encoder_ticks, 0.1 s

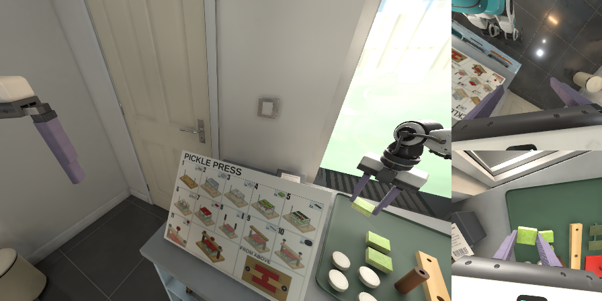R joints 108 57 -117 72 -76 80 63, 533 -443 108, 4 2 -100, -78 -62 -4, 52. L joints 151 64 -119 104 -60 110 -125, 360 354 334, 0 0 -100, -29 96 0, 128. Torso joints 388. Base. Camera 160 3 521, 86 3 -51, 3 -100 0
3282,2694,715,2868,1180,2959,2767,52,3762,2780,698,3229,1369,3305,630,128,388,0,0,2048

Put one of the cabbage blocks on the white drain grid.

3287,2673,725,2805,1190,2981,2767,51,3762,2781,697,3229,1369,3305,630,128,388,0,0,2048
